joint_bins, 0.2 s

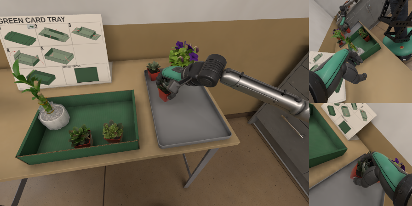R joints 54 57 -54 118 44 -55 33, 535 -134 903, 18 9 -98, 88 42 21, 47, tips 15 15 125, 21 77 125, 4 78 125, -13 78 122, -27 75 109. L joints 70 61 -38 53 105 -111 -96, 483 471 963, 0 -7 -100, 2 100 -7, 37, tips 15 -21 124, 21 -73 126, 4 -73 125, -12 -73 121, -27 -75 109. Torso joints 233. Base. Head -10 40. Camera 143 -15 1283, 66 -13 -74, -17 -99 2

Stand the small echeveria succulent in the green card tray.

132 120 127 135 125 117 132 86 128 128 128 128 128 128 128 128 128 128 128 128 128 128 128 128 128 128 127 128 128 127 98 128 128 128 128 128 128 128 128 128 128 128 128 128 128 128 128 128 128 128 128 128
